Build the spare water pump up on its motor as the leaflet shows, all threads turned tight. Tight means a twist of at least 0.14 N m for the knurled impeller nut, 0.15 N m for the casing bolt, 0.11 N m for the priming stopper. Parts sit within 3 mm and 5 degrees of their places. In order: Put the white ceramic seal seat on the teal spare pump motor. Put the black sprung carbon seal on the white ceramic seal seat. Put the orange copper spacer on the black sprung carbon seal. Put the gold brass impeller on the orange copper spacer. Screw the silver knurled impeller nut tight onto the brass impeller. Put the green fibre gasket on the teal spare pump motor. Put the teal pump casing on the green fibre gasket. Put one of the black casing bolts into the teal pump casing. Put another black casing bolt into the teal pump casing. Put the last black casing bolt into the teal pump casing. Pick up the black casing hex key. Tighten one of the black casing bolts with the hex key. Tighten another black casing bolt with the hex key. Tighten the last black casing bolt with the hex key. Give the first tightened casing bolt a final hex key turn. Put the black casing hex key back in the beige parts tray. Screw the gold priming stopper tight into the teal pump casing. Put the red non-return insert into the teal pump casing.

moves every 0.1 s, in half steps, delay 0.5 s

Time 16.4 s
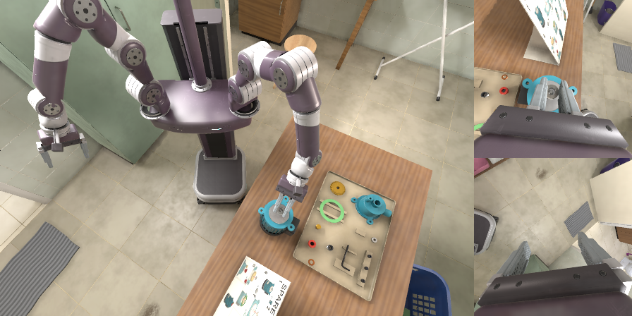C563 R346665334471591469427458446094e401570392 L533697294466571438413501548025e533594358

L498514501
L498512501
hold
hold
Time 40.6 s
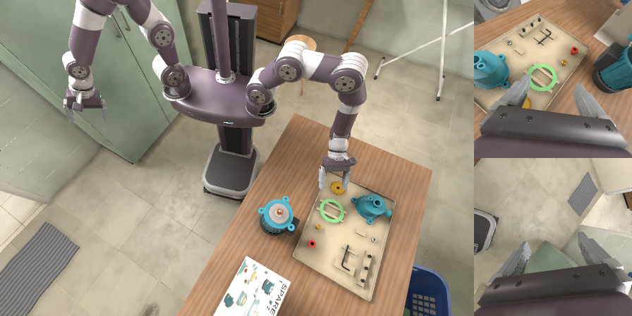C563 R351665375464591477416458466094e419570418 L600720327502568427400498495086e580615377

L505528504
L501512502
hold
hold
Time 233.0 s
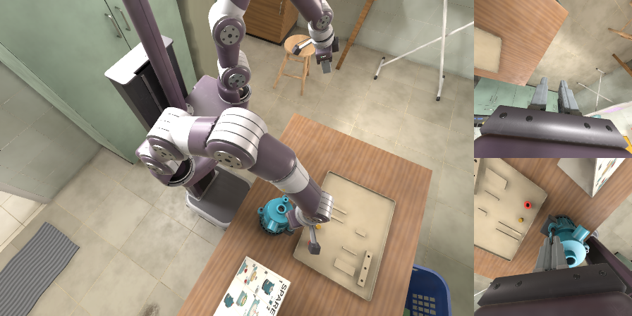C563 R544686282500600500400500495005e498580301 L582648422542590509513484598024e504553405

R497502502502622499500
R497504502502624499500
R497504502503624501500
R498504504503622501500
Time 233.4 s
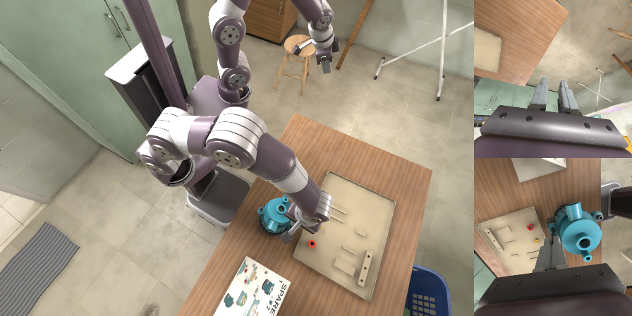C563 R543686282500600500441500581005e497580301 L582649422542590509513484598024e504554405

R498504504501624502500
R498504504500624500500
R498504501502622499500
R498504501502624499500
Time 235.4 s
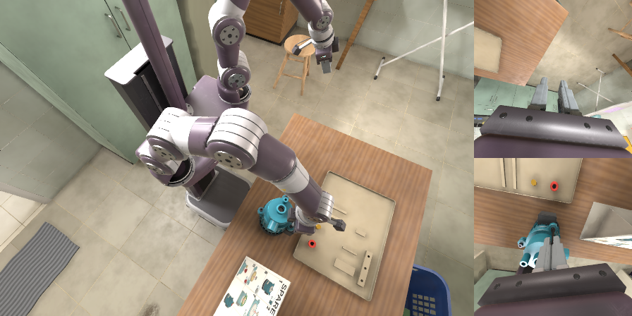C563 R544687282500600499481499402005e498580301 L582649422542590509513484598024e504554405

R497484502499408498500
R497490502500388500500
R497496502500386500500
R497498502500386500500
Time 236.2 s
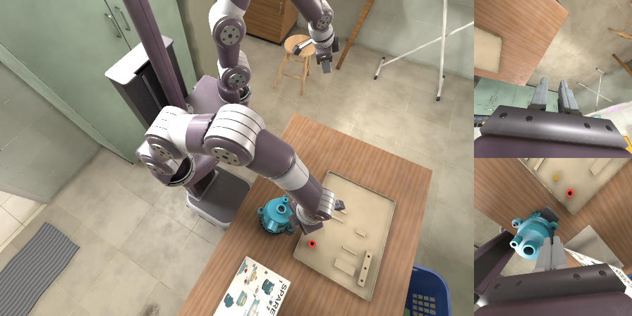C563 R544684283500600500557500418005e497578302 L582648422542590509513484598024e504554405

R494498499500386500500
R494500499500386500500
R494500499500386500500
R497498499500384500500
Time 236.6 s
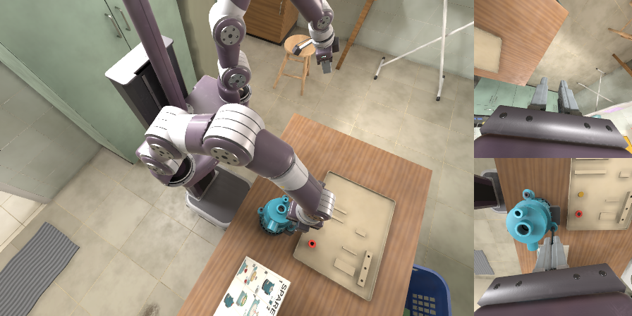C563 R544683283500600500599500486005e496578302 L582649422542590509513484598024e504554405

R497498499500384500500
R496498498499384498500
R496498498499384498500
R498498497500384500500
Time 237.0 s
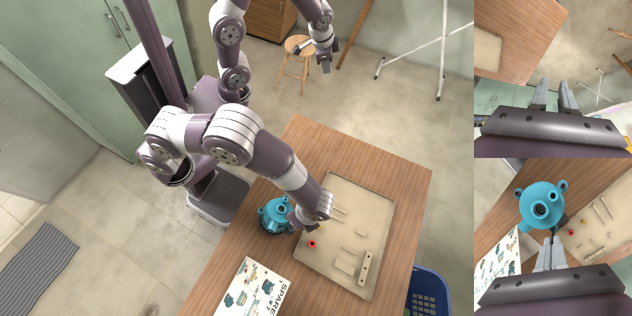C563 R543684283500600500577500564005e496578302 L582649422542590509513484598024e504554405

R499498498498386501500
R499498498499384498500
R499498498499392498500
R497498499500432500500
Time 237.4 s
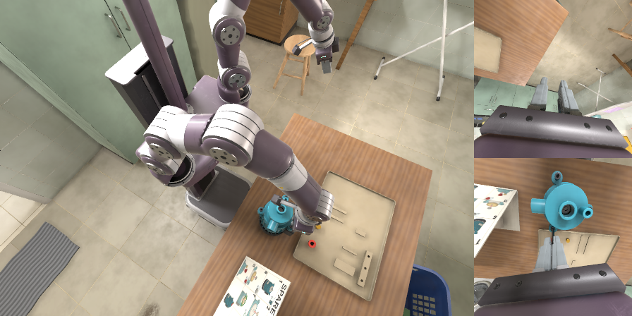C563 R543684282500600500503500600005e496578302 L582649422542590509513484598024e504554405

R497498499500474500500
hold
hold
R498504501500500500500
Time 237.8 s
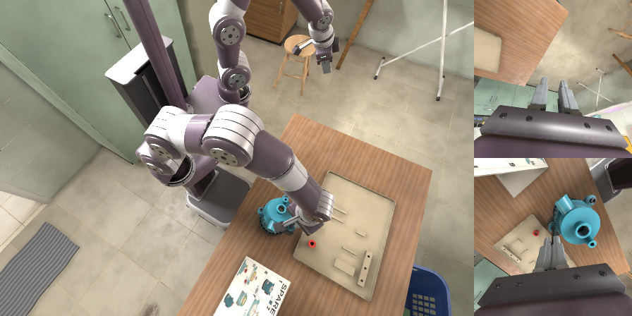C563 R543684282500600500429500571005e496578302 L582649422542590509513484598024e504554405

R498508501
R498510501
R500508500
R497508499
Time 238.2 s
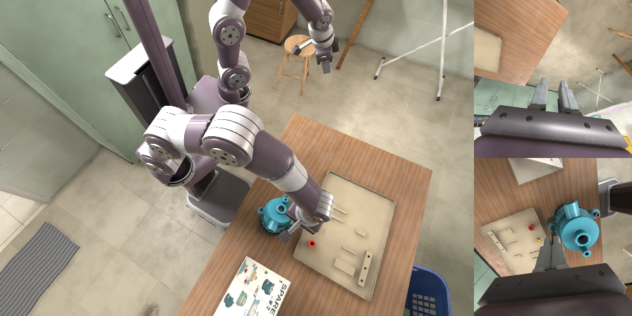C563 R543684282500600500421500562005e496578302 L582649422542590509513484598024e504554405

R497508499500506500500
R497506499500544500500
R497502502500584500500
R497502502500606500500
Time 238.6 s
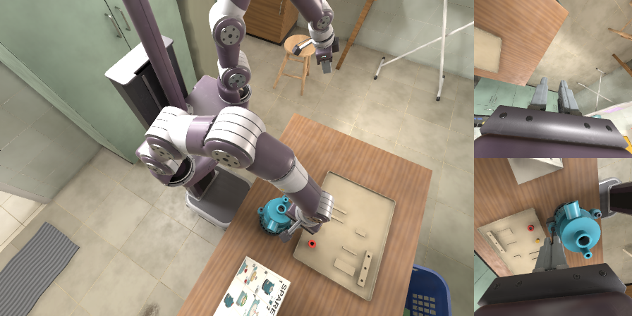C563 R544686282500600500421500562005e497580301 L582649422542590509513484598024e504554405

R497502502502610499500
R497502502502614499500
R497502502502612499500
R499502503502612499500
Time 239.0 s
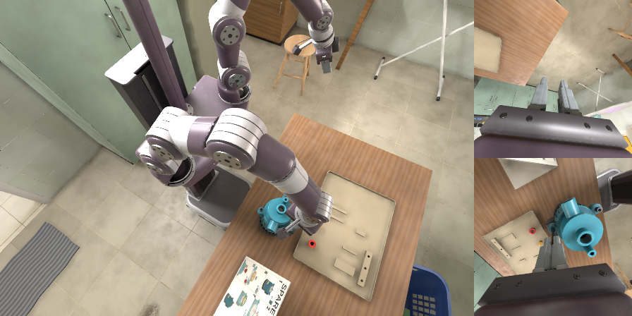C563 R543687282500600500443500582005e497580301 L582649422542590509513484598024e504553405

R499502503503612501500
R499502503503612501500
R499502503502612499500
R499502503502612499500
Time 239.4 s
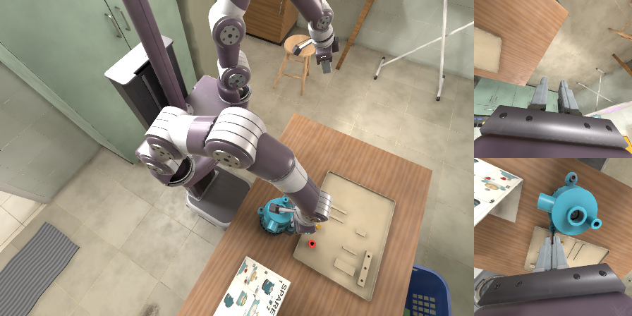C563 R543687282500600499529501596005e497580302 L582649422542590509513484598024e504554405

R498502501502612499500
R500502500502612499500
R500502500502612499500
R500502500500610500500
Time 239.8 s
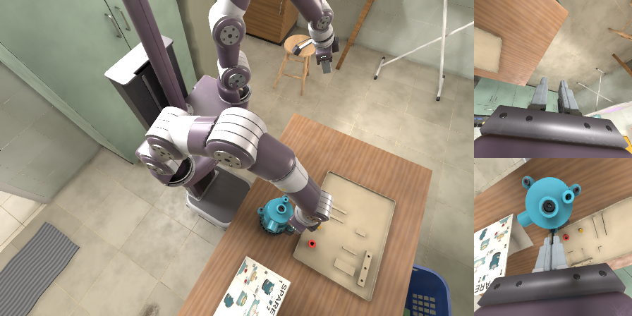C563 R544687283500600500584501554005e497580302 L582649422542590509513484598024e504554405

R500502500500612500500
R500502500502612499500
R500502500502610499500
R500502500502612499500
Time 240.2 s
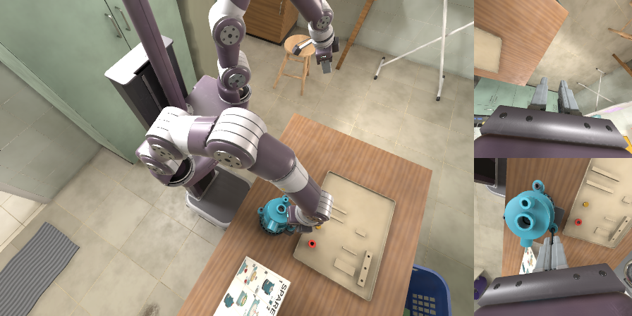C563 R544687283500600500594500467005e498580301 L582649422542590509513484598024e504554405

R500502500501604497500
R500502500499570498500
hold
R500502500502506499500
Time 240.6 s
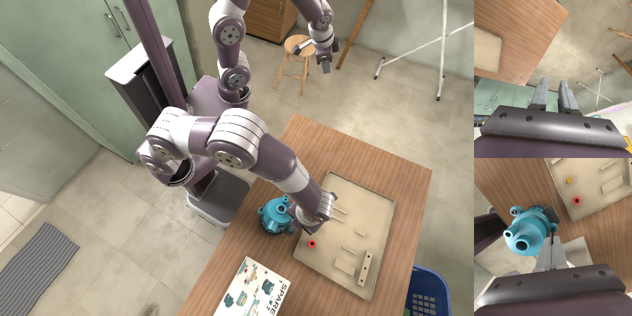C563 R544687282499600500543500410005e498581301 L582648422542590509513484598024e504554405

hold
hold
R498502501499490498500
R498500501499482498500
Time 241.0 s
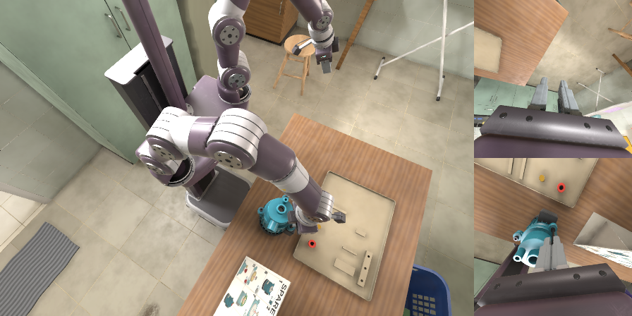C563 R544687282499600499504499400005e498581301 L582648422542590509513484598024e504554405

R500492500502484499500
R500482500502492499500
R498468501502494499500
R497460502499486498500
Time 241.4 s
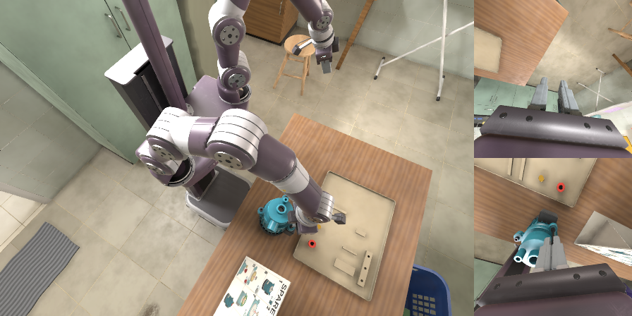C563 R544687282500600500506500400005e498581301 L582648422542590509513484598024e504554405

R495456503500460500500
R496458505500434500500
R497462507500422500500
R497462507500420500500
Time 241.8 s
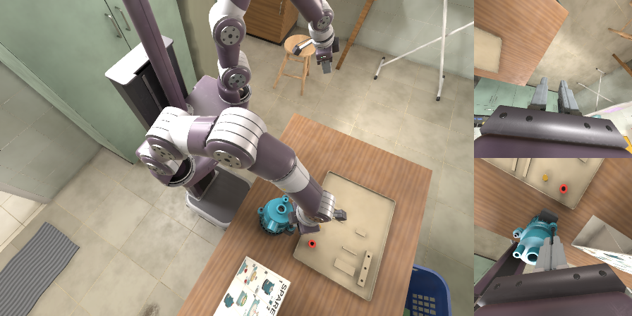C563 R545684282500600500514500401005e496579302 L582649422542590509513484598024e504554405

R496460505500418500500
R496460505500418500500
R496460508500420500500
R496458508500420500500
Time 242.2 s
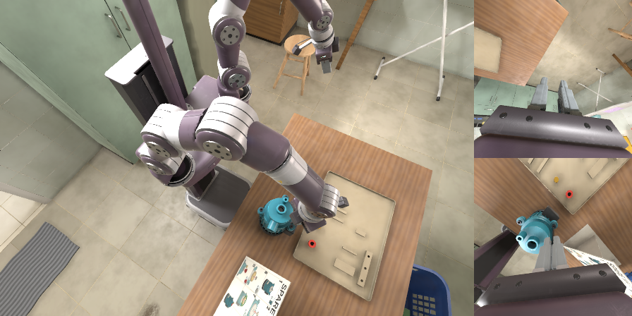C563 R544675283501600500552500415005e493574304 L582649422542590509513484598024e504554405

R497460509500420500500
R496464512498418501500
R495466513498418501500
R494468516500418500500
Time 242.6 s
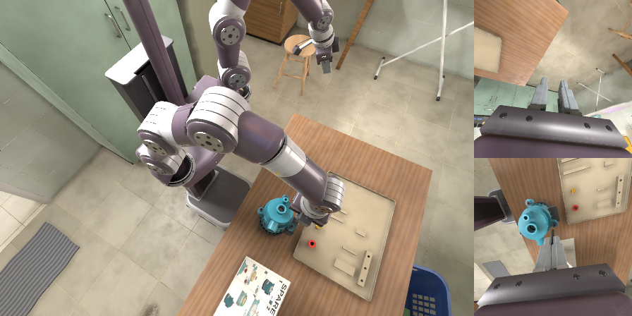C563 R544666285501600500594499465005e489571305 L582649422542590509513484598024e504554405

R494474516500420500500
R495478518500420500500
R493482522500418500500
R494486523500418500500
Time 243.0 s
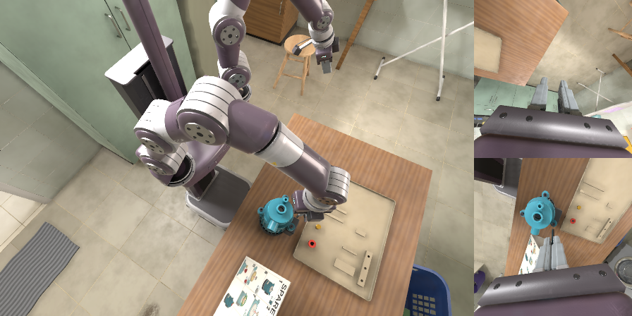C563 R544659287500600499599500516005e486567308 L582649422542590509513484598024e504554405

R494488523500420500500
R493492526500420500500e499486510 Le500502500
R493496529500418500500
R491500530500418500500
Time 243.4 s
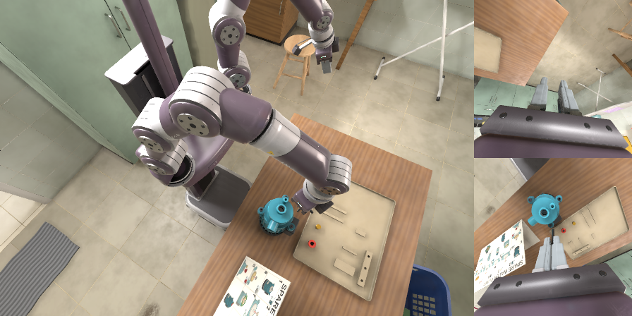C563 R543655291500600500573500568005e484565310 L582649422542590509513484598024e504554405

R492502527500420500500
R492504527500418500500
R493508526500420500500
R494512523500420500500
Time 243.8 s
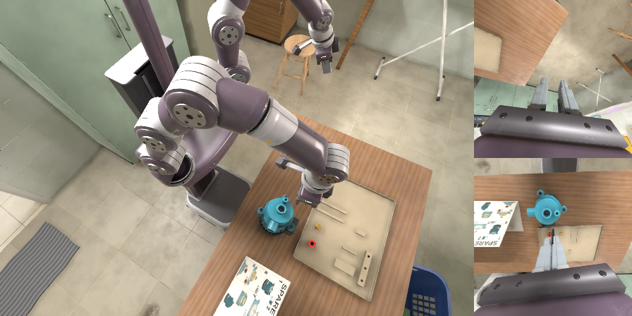C563 R542653296500600500522500597005e483562312 L582649422542590509513484598024e504554405

R495514521500420500500
R495518521499420498500
R494522516499420498500
R495526513500420500500
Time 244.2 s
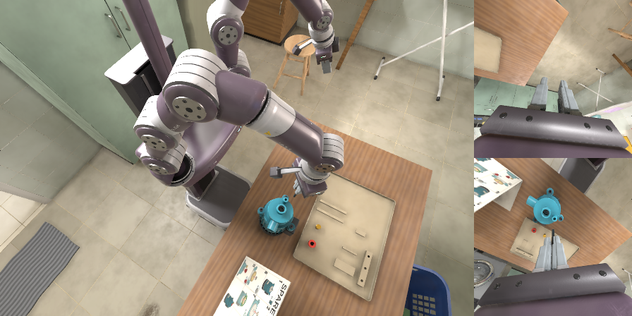C563 R541655303500600500458500591005e482562315 L582649422542590509513484598024e503554405

R496530512500420500500
R497534509500418500500
R496534508500418500500
R497534507501420497500
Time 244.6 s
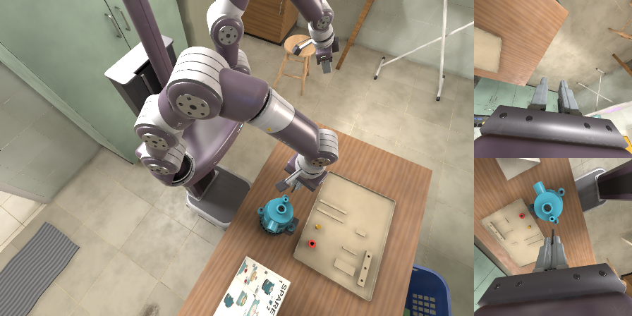C563 R541660307500600500414500552005e483562316 L582649422542590509513484598024e503554405

R497536507501418497500
R494536506499420498500
R496536505500428500500
R496540505500438500500
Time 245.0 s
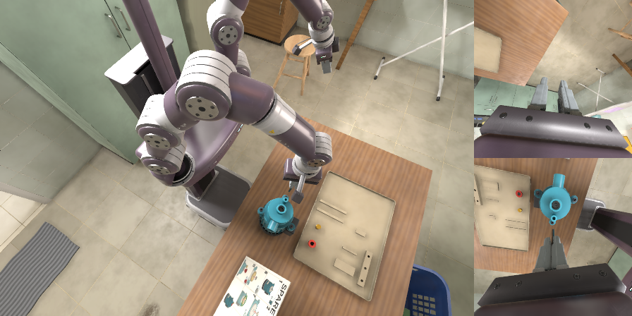C563 R541666309499600500400499503005e487565317 L582649422542590509513484598024e503554405

R499540503499464498500
R498534501501488497500
R497520499
R496506498500500500500
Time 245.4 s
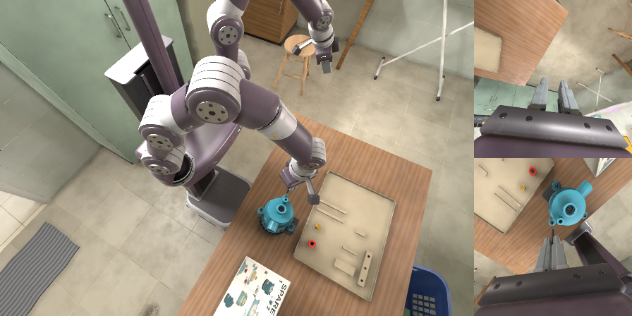C563 R540674310500600500414500449005e490568317 L582649422542590509513484598024e503554405

hold
hold
R502498496500476500500
R504500492500452500500
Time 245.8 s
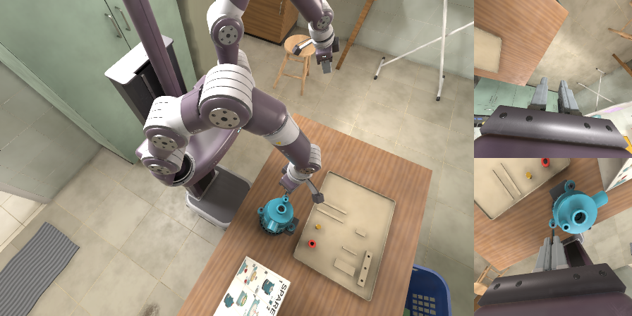C563 R540681311500600500424500435005e494571316 L582649422542590509513484598024e503554405

R504502492500440500500
R504502495499444498500
R501500497501464497500
hold
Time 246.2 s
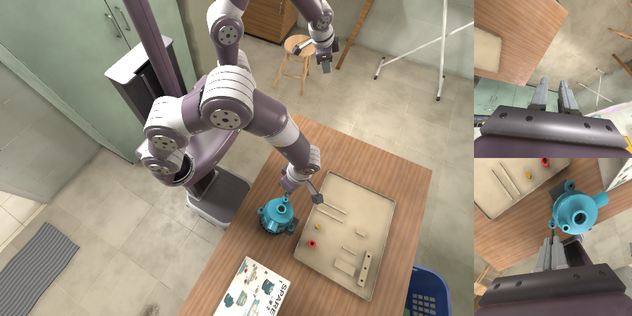C563 R541681310500600500428500431005e494572316 L582649422542590509513484598024e503554405

R496498501500498500500
hold
hold
R499504498
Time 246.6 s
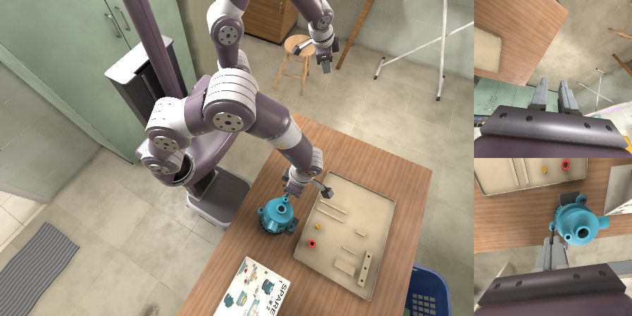C563 R542682309501600500458500409005e495572316 L582649422542590509513484598024e503554405

R499510498
R497512499
R497510499
R497510499
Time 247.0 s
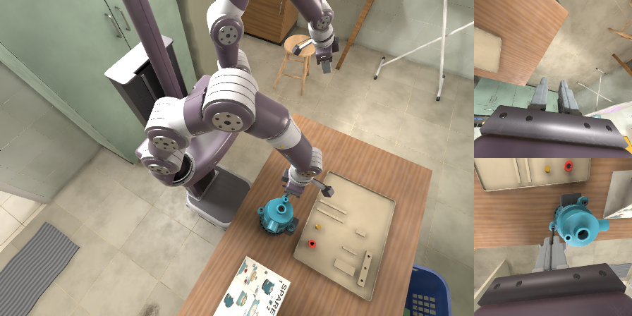C563 R542682309500600500459500409005e495572316 L582649422542590509513484598024e503554405

R497510499
hold
hold
hold
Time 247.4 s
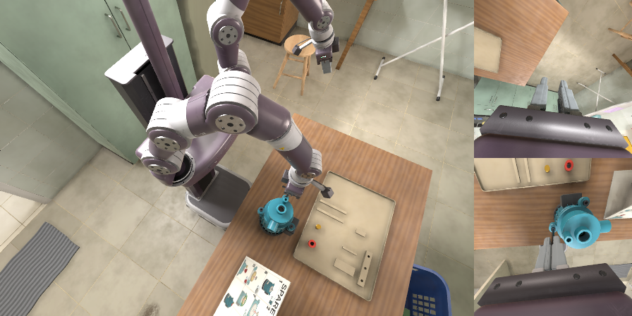C563 R542684309500600500459500409005e496574315 L582649422542590509513484598024e503554405

R497500499
R497490499
R497486499
R497486499
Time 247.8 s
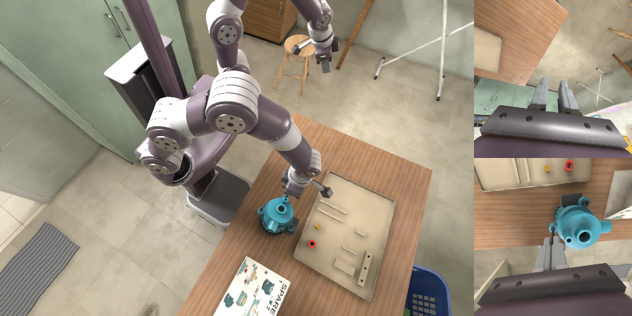C563 R542684309501600499459500409005e497574315 L582649422542590509513484598024e504554405

hold
hold
hold
R497504499
